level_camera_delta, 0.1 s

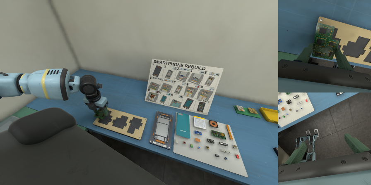R 459 238 -44, 0 100 0, 88 0 -48, 110. L -225 493 357, 0 100 1, 95 0 -30, 63. Base. Head 29 43. Camera 1380, 0 68 73, 100 0 0

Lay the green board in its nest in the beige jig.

R501501500500500500500 L503503499499500500496 B500500500
